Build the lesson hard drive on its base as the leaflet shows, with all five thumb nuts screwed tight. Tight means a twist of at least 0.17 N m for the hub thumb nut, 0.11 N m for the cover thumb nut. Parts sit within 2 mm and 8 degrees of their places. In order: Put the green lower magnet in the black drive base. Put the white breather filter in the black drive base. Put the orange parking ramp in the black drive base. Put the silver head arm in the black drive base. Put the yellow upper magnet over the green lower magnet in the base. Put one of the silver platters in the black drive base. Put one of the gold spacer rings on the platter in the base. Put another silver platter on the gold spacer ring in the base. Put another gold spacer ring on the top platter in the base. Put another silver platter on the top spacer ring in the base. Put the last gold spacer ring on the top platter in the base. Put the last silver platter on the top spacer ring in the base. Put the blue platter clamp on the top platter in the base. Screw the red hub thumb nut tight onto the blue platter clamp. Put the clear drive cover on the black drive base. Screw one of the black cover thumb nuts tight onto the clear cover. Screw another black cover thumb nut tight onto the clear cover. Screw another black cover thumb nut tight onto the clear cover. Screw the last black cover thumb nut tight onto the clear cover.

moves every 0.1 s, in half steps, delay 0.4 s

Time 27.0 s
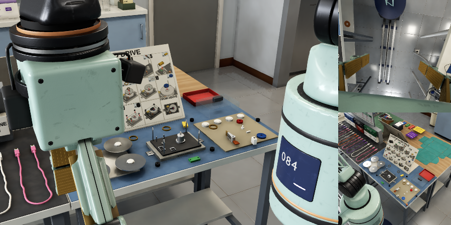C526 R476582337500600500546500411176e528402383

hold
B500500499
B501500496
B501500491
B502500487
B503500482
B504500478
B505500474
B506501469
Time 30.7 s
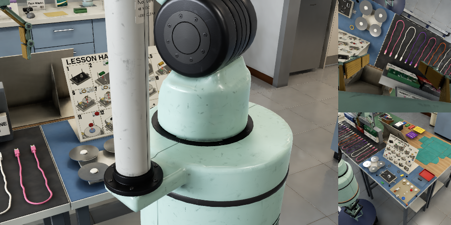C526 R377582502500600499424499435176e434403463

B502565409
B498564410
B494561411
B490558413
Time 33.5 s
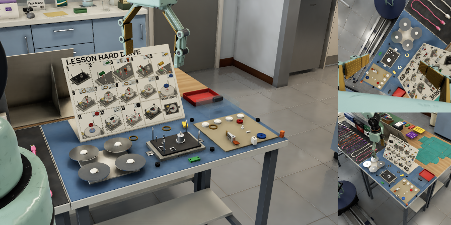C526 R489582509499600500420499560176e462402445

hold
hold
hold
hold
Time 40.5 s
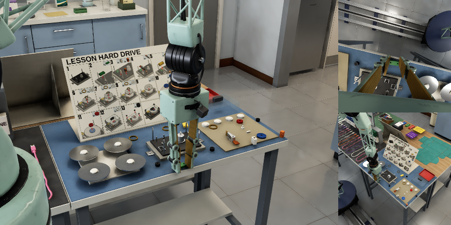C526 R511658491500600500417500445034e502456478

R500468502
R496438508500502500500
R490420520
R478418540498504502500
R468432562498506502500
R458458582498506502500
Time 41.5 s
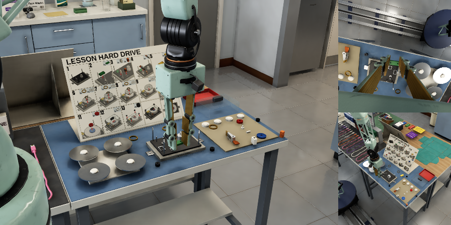C526 R505638500500600500415500448034e488439474

R474518548504504502500
R486532526
R494540510
R500538500
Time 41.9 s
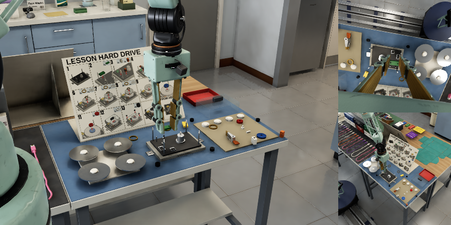C526 R497637516501600498412500452034e479442480

R502528498
R500514500
hold
hold
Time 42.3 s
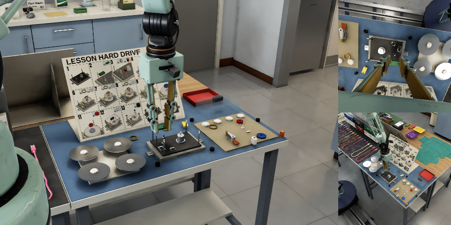C526 R493644523500600499411499453034e477449486

hold
hold
hold
hold
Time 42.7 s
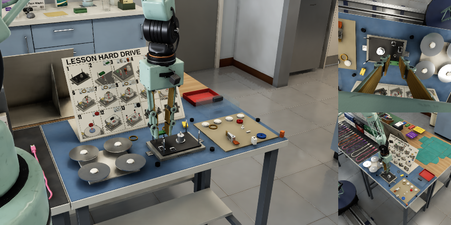C526 R493646523500600500411500454034e478451487

R502504500
R502508500
R502512500
R500514500
R500518500
R500522500
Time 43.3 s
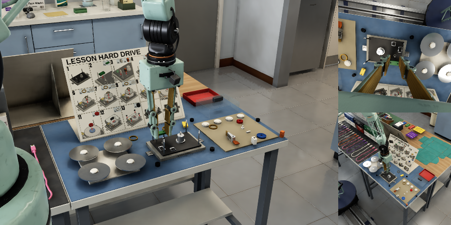C526 R493647523500600500411500454034e478451487

R500520500
R500516500
R500510500
hold
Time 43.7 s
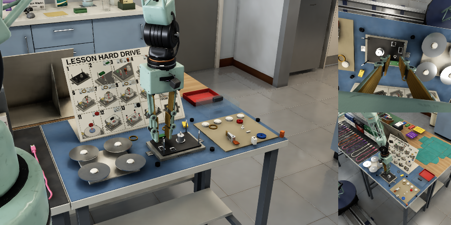C526 R493651523500600499411500453034e479454489

hold
R500500500500502500515
R500500500500502500506
hold
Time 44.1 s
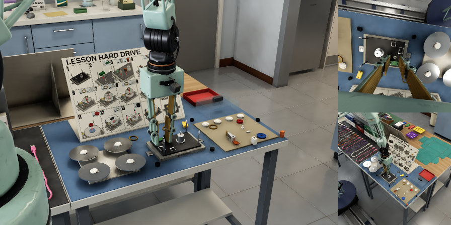C526 R493653523500600500411500454034e479456490

hold
R500498500
R500484500
R500464500
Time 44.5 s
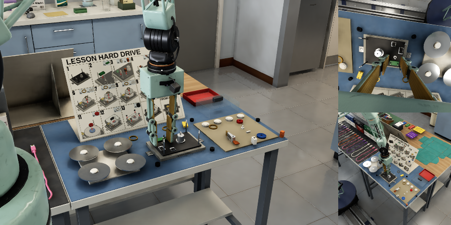C526 R493653523500600500411500454041e479456490

R500436500
R500418500
R506424500
R516442500
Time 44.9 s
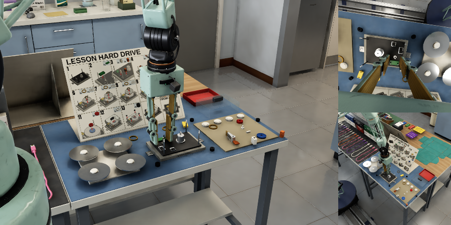C526 R493650523500600500411500454041e479453488

R550464504498504500500
R582476504498506500500
R608488506500508502500
R616496508500508502500
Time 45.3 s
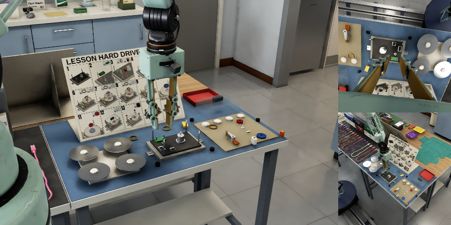C526 R495635523500600501411501454041e477441481

R618498508500510500500
R618500506500510498500
R618502506500510496500
R620504506502508496500
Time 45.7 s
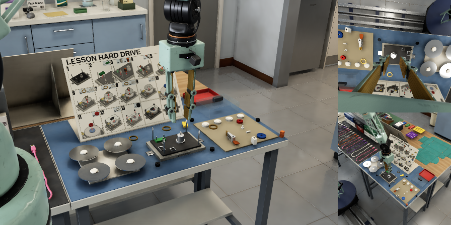C526 R514631525499600500409499459041e489443476

R618508508502508496500
R618510508502510496500
R616518508500510496500
R612528506500508496500
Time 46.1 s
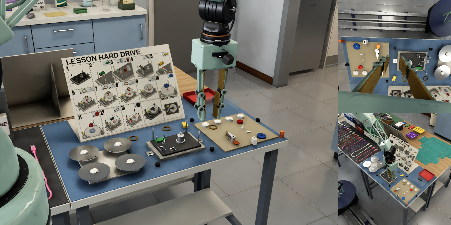C526 R539632526498600499406498465041e503449472

R594542504502506496500
R572548504502506494500
R542544502502504494500
R516534502
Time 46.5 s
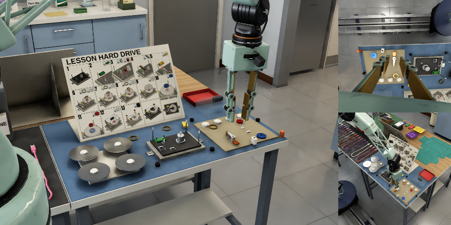C526 R563635528498600499404498471041e516460470

R502518502
R498508502
hold
hold
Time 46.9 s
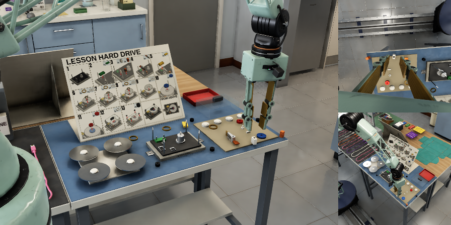C526 R573642529498600499404498474041e522469470

hold
R500510500500500500481
R500520500500498500500
R502532500
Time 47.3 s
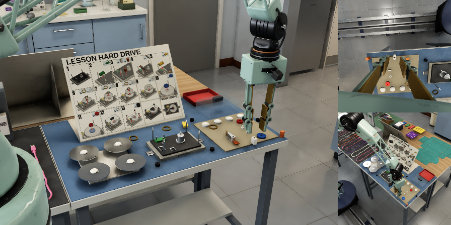C526 R573644529500600500404500474041e522470471

R502532500500498500500
R502532500
R500530500
R498524500
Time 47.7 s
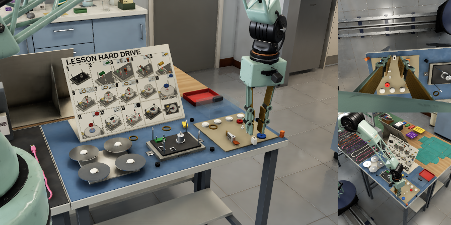C526 R573648529500600500404500473022e523473472

R500516500
hold
R500504498
hold
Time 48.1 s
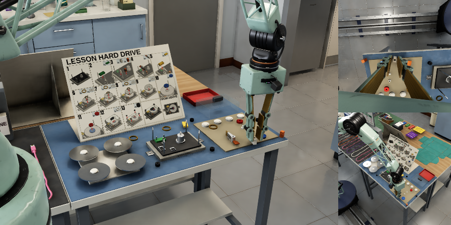C526 R573653529499600499404499472022e524477473

hold
R500500500500500500478
hold
hold
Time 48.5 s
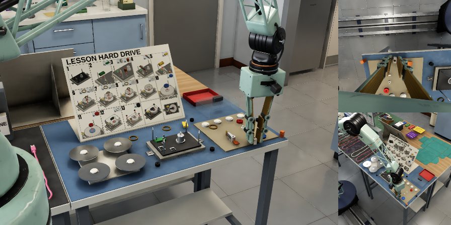C526 R573655529500600500404500472022e525478473

hold
hold
hold
R500484500
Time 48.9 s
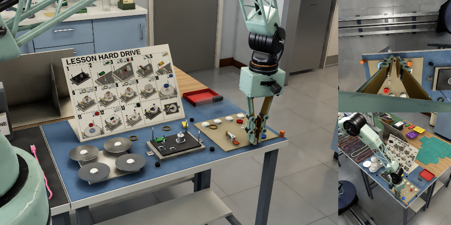C526 R573655529500600500404500472011e525478473

R498464500
R484434498500498500500
R466418494500496500500
R438420488498496500500
R414438484498494502500
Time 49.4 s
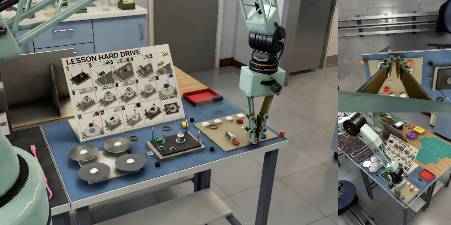C526 R573652529500600500404500472010e524475473

R398460480496492504500
R390472480496492504500
R388484478496492504500
R386492478498492504500
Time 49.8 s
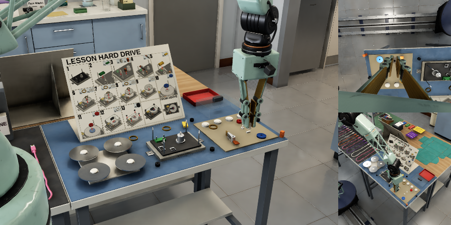C526 R562636526501600501405502469010e515458470

R388498476498492504500
R388500478498492504500
R386500478496492504500
R386500478496492504500
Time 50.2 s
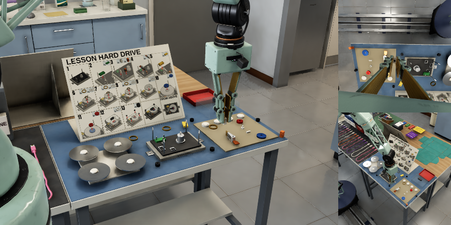C526 R539632522502600501407502464010e502447470

R388502478498492504500
R392504480498492504500
R406508482498492504500
R426514486
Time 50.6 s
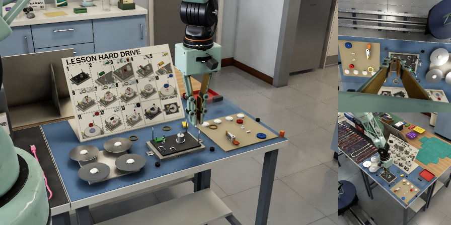C526 R516632517501600501409502459010e490440473

R456526490498498504500
R480540496
R496560498
R500570500
